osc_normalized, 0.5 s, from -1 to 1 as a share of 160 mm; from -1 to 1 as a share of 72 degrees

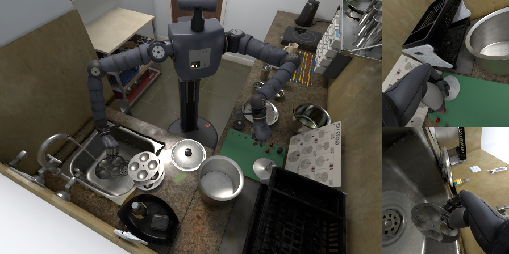R 394 -602 -3, 59 -24 -77, 70 63 34, 0, tips 16 42 123, 21 54 125, 4 51 125, -12 50 121, -27 57 108. L 620 149 204, 0 0 -100, -100 -8 0, 0, tips 21 -44 80, 17 -48 125, 6 -44 75, -10 -40 66, -22 -39 60. Base. Camera 1012 -303 1028, -56 16 -81, 26 96 1

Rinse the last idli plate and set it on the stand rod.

[0.000, 0.000, 0.000, 0.000, 0.000, 0.000, 1.00, 0.000, 0.000, 0.000, 0.000, 0.000, 0.000, 0.000, 0.000, 0.000, 0.000, 0.000, 0.000, 0.000, 0.000, 0.000, 0.000, 0.000, 0.000, 0.000, 0.000, 0.000, 1.00, 0.000, 0.000, 0.000, 0.000, 0.000, 0.000, 0.000, 0.000, 0.000, 0.000, 0.000, 0.000, 0.000, 0.000, 0.000, 0.000, 0.000, 0.000]
